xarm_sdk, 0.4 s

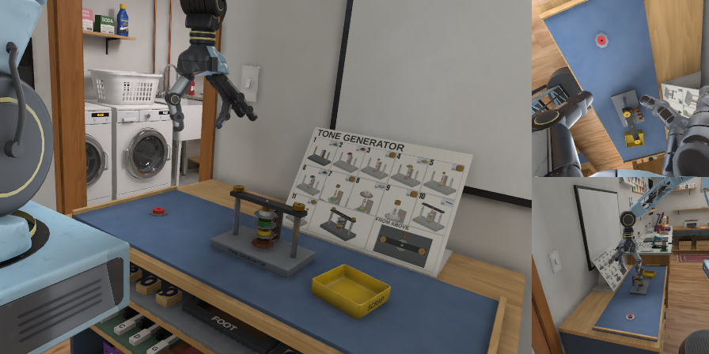R 645 185 277, 5 -2 -100, 91 -42 5, 81, tips 0 -60 176, 30 125 157, 0 44 175, -30 125 157. Camera -99 -438 411, 84 48 -26, 52 -85 9
arm.set_servo_cartesian([645.5, 185.1, 276.9, 177.2, -0.1, 65.3])
arm.set_gripper_position(451)
arm.move_thumb(0.0, -59.7, 175.9)
arm.move_index(30.3, 124.9, 156.6)
arm.move_middle(0.0, 44.4, 174.9)
arm.move_ring(-30.3, 124.9, 156.6)

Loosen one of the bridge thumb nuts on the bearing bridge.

arm.set_servo_cartesian([640.6, 146.3, 260.3, 176.0, -0.3, 24.7])
arm.set_gripper_position(281)
arm.move_thumb(0.0, -44.6, 169.8)
arm.move_index(30.3, 125.0, 156.5)
arm.move_middle(0.0, 26.7, 159.7)
arm.move_ring(-30.3, 125.0, 156.5)
